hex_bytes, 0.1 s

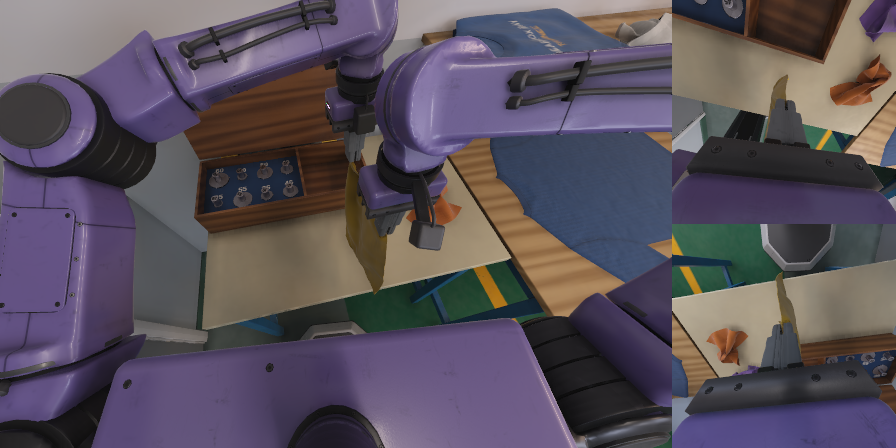R 80 323 184, 0 100 0, -97 0 -25, 3. L 34 323 350, 0 100 0, 95 0 30, 2. Base. Head -6 60. Camera 607, 0 87 50, 100 0 0

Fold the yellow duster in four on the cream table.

8027F77E9800800800F2A80081A7F57EE815840F14800800800800800
